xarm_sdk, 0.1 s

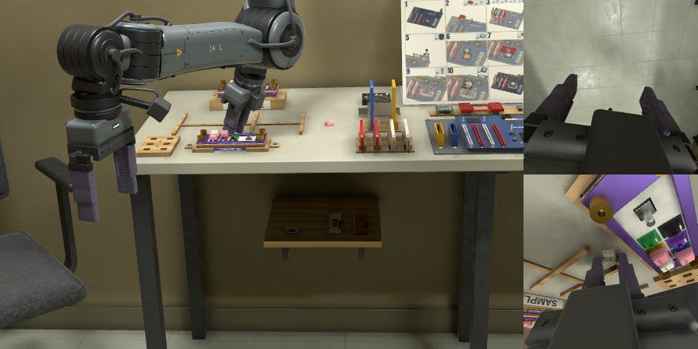R 319 -147 19, 38 -10 -92, 25 97 0, 24. L 166 627 169, 0 0 -100, 0 -100 0, 94. Base. Camera -470 1595 616, 36 -87 -35, -93 -37 -5
right.set_servo_cartesian([318.6, -146.8, 19.4, -179.9, 23.1, 165.6])
right.set_gripper_position(217)
left.set_servo_cartesian([166.1, 626.9, 168.9, -180.0, 0.0, 0.0])
left.set_gripper_position(850)
base.move(0.0, 0.0, 0.0)

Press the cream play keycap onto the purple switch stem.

right.set_servo_cartesian([318.6, -146.8, 27.4, -179.9, 23.1, 165.6])
base.move(-0.1, 0.0, 0.0)
